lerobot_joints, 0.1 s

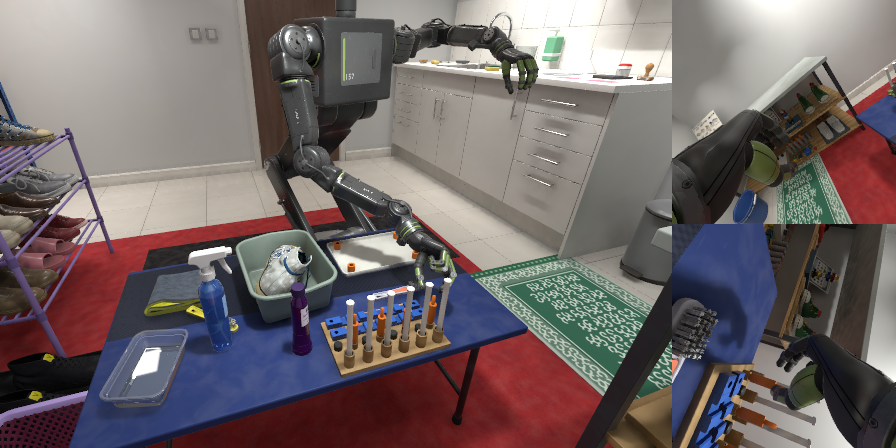R joints 19 5 -35 57 -62 -34 20, 585 -173 95, 56 -66 -50, 77 64 0, 29, tips 15 25 125, 24 69 125, 6 69 126, -10 40 66, -21 39 60. L joints 73 113 -75 121 119 -29 -28, 393 412 499, 36 -14 -92, -85 35 -39, 30, tips 15 -24 124, 21 -69 126, 4 -70 125, -13 -71 121, -27 -72 110. Torso joints 307. Base. Camera 980 -777 631, -70 54 -47, 61 79 0
{"right_j1.pos": 18.5, "right_j2.pos": 4.9, "right_j3.pos": -35.2, "right_j4.pos": 57.4, "right_j5.pos": -61.6, "right_j6.pos": -34.5, "right_j7.pos": 19.6, "right_grip.pos": 30, "right_thumb_x.pos": 14.9, "right_thumb_y.pos": 24.9, "right_thumb_z.pos": 124.5, "right_index_x.pos": 23.8, "right_index_y.pos": 68.7, "right_index_z.pos": 125.4, "right_middle_x.pos": 5.9, "right_middle_y.pos": 68.7, "right_middle_z.pos": 125.5, "right_ring_x.pos": -9.9, "right_ring_y.pos": 40.0, "right_ring_z.pos": 65.9, "right_little_x.pos": -20.8, "right_little_y.pos": 38.8, "right_little_z.pos": 59.6, "left_j1.pos": 73.0, "left_j2.pos": 112.8, "left_j3.pos": -74.6, "left_j4.pos": 121.1, "left_j5.pos": 118.8, "left_j6.pos": -28.7, "left_j7.pos": -27.7, "left_grip.pos": 32, "left_thumb_x.pos": 15.3, "left_thumb_y.pos": -24.4, "left_thumb_z.pos": 124.2, "left_index_x.pos": 21.0, "left_index_y.pos": -69.5, "left_index_z.pos": 125.6, "left_middle_x.pos": 4.0, "left_middle_y.pos": -70.1, "left_middle_z.pos": 125.5, "left_ring_x.pos": -12.6, "left_ring_y.pos": -70.7, "left_ring_z.pos": 121.3, "left_little_x.pos": -27.3, "left_little_y.pos": -72.3, "left_little_z.pos": 109.5, "t1.pos": 307.1, "forward.pos": 0.0, "left.pos": 0.0, "turn_left.pos": 0.0}

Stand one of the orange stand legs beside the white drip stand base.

{"right_j1.pos": 22.1, "right_j2.pos": 5.3, "right_j3.pos": -35.2, "right_j4.pos": 50.2, "right_j5.pos": -65.0, "right_j6.pos": -30.5, "right_j7.pos": 25.5, "right_grip.pos": 30, "right_thumb_x.pos": 14.8, "right_thumb_y.pos": 24.7, "right_thumb_z.pos": 124.5, "right_index_x.pos": 23.9, "right_index_y.pos": 68.7, "right_index_z.pos": 125.5, "right_middle_x.pos": 5.9, "right_middle_y.pos": 68.9, "right_middle_z.pos": 125.6, "right_ring_x.pos": -10.2, "right_ring_y.pos": 40.1, "right_ring_z.pos": 66.0, "right_little_x.pos": -21.3, "right_little_y.pos": 38.8, "right_little_z.pos": 59.1, "left_j1.pos": 73.0, "left_j2.pos": 112.8, "left_j3.pos": -74.7, "left_j4.pos": 121.1, "left_j5.pos": 118.8, "left_j6.pos": -28.7, "left_j7.pos": -27.7, "left_grip.pos": 32, "left_thumb_x.pos": 15.4, "left_thumb_y.pos": -24.2, "left_thumb_z.pos": 124.3, "left_index_x.pos": 21.0, "left_index_y.pos": -69.7, "left_index_z.pos": 125.6, "left_middle_x.pos": 4.0, "left_middle_y.pos": -70.2, "left_middle_z.pos": 125.5, "left_ring_x.pos": -12.6, "left_ring_y.pos": -70.8, "left_ring_z.pos": 121.3, "left_little_x.pos": -27.4, "left_little_y.pos": -72.4, "left_little_z.pos": 109.5, "t1.pos": 307.0, "forward.pos": 0.1, "left.pos": 0.1, "turn_left.pos": 0.0}
